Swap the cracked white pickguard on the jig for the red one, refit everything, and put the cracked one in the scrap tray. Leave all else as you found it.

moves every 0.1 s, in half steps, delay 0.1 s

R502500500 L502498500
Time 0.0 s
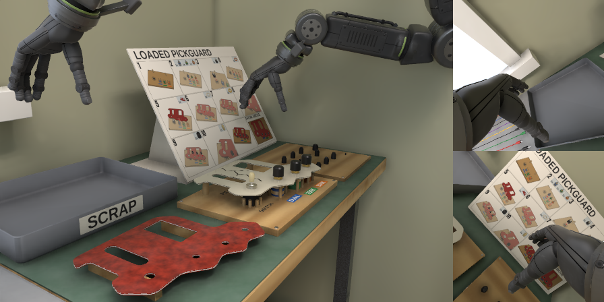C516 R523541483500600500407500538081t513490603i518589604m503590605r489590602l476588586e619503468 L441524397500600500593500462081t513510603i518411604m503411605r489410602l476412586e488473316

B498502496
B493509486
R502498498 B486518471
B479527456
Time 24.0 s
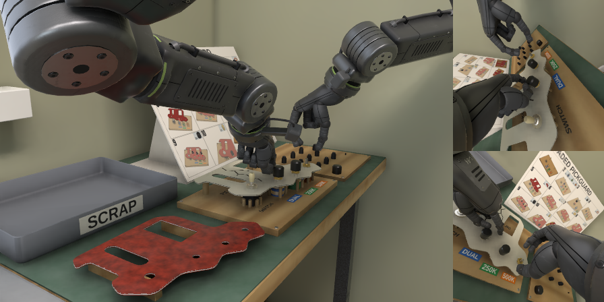C516 R540551437501600500426500568033t512517604i520562605m505562605r492533555l482533550e627492446 L515564420490599510466506406000t528435579i525403600m505467554r492468550l481468546e470501335

R482538482
R493532493
R498524498
R500516500
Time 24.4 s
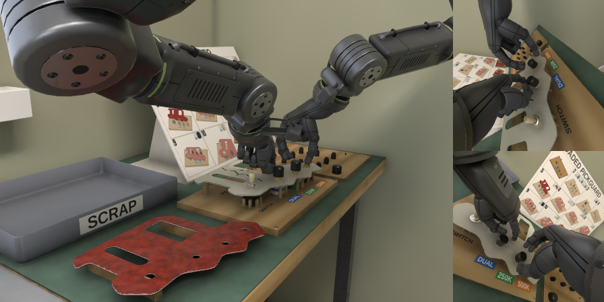C516 R535557432501600500427500568033t512517604i520562605m505562605r492533555l482533550e621497444 L515564420490599510466506406000t527434579i525403600m505467554r492468550l481468546e470501335

hold
hold
hold
hold
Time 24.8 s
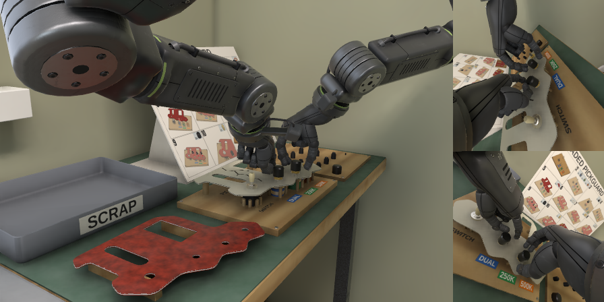C516 R535559432500600500426500568033t512517604i520562605m505562605r492533555l482533550e621497444 L515564419490599510466506406000t527434579i525403600m505467554r492468550l481468546e470501334

R500502500t500501500i500499500m500499500
R500504500t501508499i500496499m500496499r500500499l500500499
Rt500502500i500497500m500497500r500501500l500501500
Rt500504500i500495500m500495500
Rt500502500m500496500r500500501
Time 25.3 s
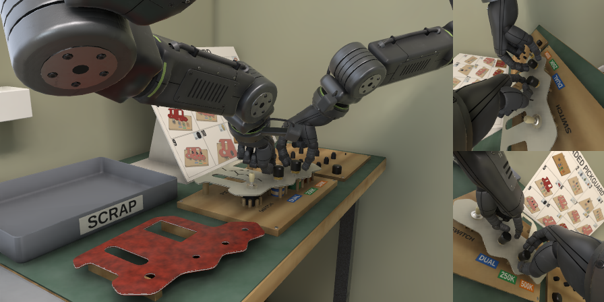C516 R535559432500600500426500568025t513521604i520559605m505559605r492534555l482533550e621498444 L515564419490599510466506406000t527434579i525403600m505467554r492468550l481468546e470501334

Rt500503500i500495500m500495500
Rt500503500i500495500m500495500l500499500 Li497533506
Rt500503500i500495500m500495500 Lt500499500
Rt500503501i499500500m500499500
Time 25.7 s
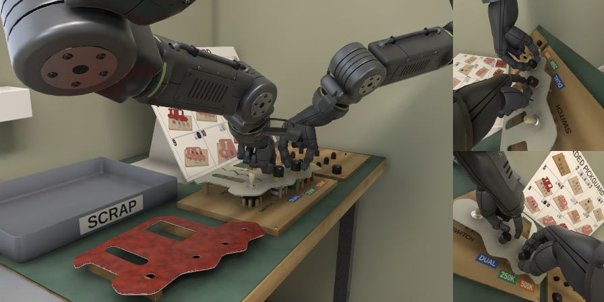C516 R535559432500600500426500568017t513524604i520554606m505554606r492534556l482533550e621498444 L515564419490599510466506406000t527434579i525403600m505467554r492468550l481468546e470501334

Rt500503501i500501500m500501500
Rt500504500
Ri500498499m500498499
Rt501512496i499492498m499492497r500500498l501501499
Rt502522491i498487496m499487495l501500498
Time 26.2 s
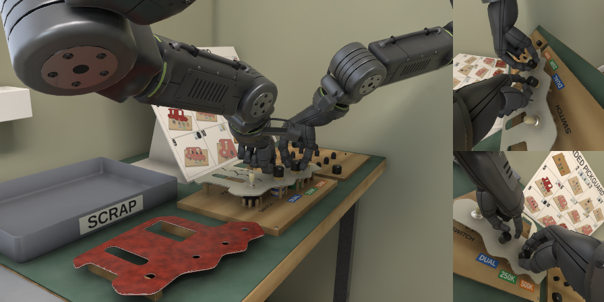C516 R535559432500600500426500568015t513527605i520555606m505555606r492534556l482532550e621498444 L516564419490599510466506406000t527434580i525403600m505467554r492468550l481468546e470501334

Rt503528486i497484494m499485493r500500497l501500498
Rt503527487l500500498 Lt501500499
R500496500r500500498l500500498
R500492502r500500498l500500498
R500490502t502527487r500500498l501500498
R500486502
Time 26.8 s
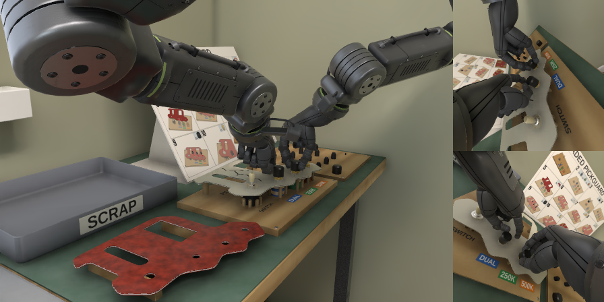C516 R535559432500600500426500568011t513529604i519553605m504552605r492533552l482533547e621498444 L515564419490599510466506406000t528434579i525404600m505467554r492468550l481468546e470501334

R500482500r500500498l500501498
R500482500
R500486500
R500488500r500501498l500501499
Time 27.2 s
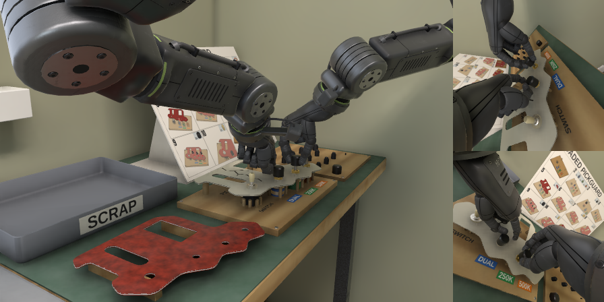C516 R535557432500600500426500568011t513529604i519553605m504552605r492533549l482534544e621497444 L516564419490599510466506406000t528435579i525404600m505467554r492468550l481468546e470500335

R500488500
R500486500
R500484500
R500482500r499501499l500501499
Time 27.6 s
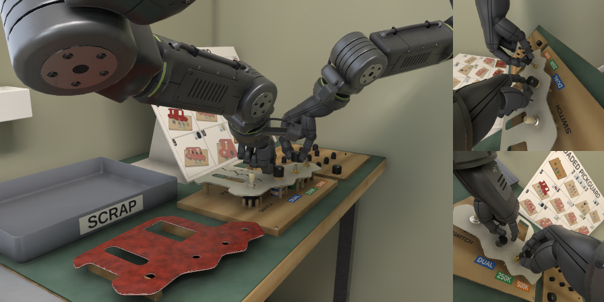C516 R535555432500600500426500568011t513529604i519553605m504552605r492534548l482535544e621496445 L516564419490599510466506406000t528435579i525404600m505467554r492468550l481468546e470500335

hold
hold
hold
Lt500499499
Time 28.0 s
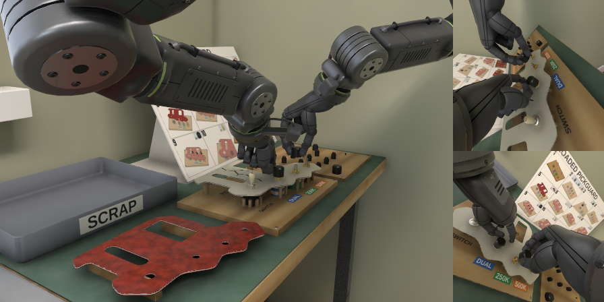C516 R535553432500600500426500568011t513529604i519553605m504552605r491535547l482536543e621495445 L516564419490599510466506406000t528435579i525404600m505467554r492468550l481468546e470500335

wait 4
R498500500
Rt502526487i498484494r500501500
hold
hold
R504498504t502524489i499487495m501488494
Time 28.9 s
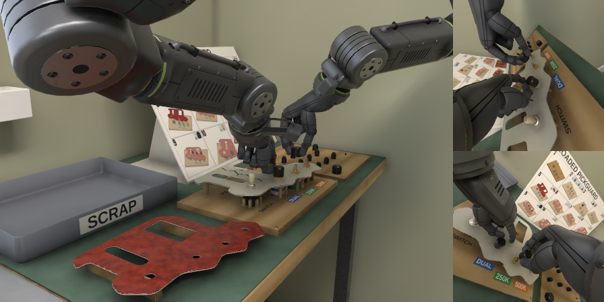C516 R535553432500600500426500568010t511529604i519552605m504552605r491536547l482536543e621495445 L516564419490599510466506406000t527434579i525404600m505467554r492468550l481468546e470500334

R511496511t502520492i499489496m501489496 L499524492
R522492522t503517494i499490497m501491497e525480507 L499512492
R533492534t504515495i498492497m500491497e537474508 L499496492
R547490549t504514496e555466508 L499482492t501500499
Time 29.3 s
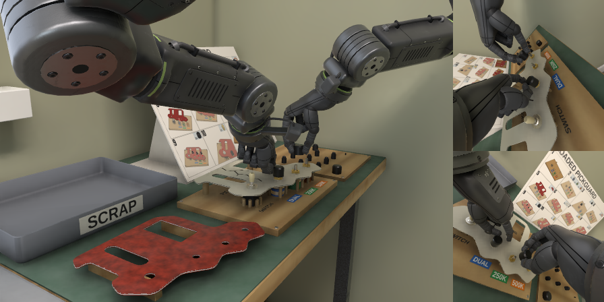C516 R537552434500600500426500568011t510529604i521551605m506553606r491536547l482536543e623495445 L516564419490599510466506406000t527434579i525404600m505467554r492468550l481468546e470500335

R560490563t504513496i498493498e570462505 L495472491i498532504
R572494578i498494498m499492497e584458501 L485474486i498527501
R581500587m499493497e589456495 L474478481t499500501i499511500
R587506593t503513496e588456489 L464486478i502486499
